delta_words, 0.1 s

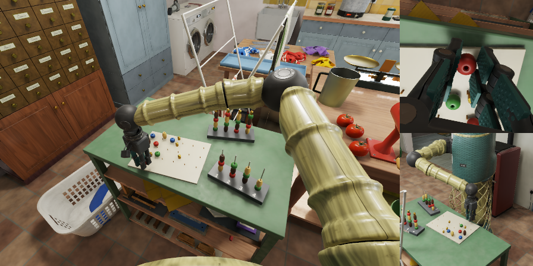R -235 627 506, 0 100 0, -84 0 54, 21. Base. Head 0 43. Camera 681, 0 68 74, 100 0 0

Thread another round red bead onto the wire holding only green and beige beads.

R right 40 up 28 near 9 tipaway 0 close 4 B500500500
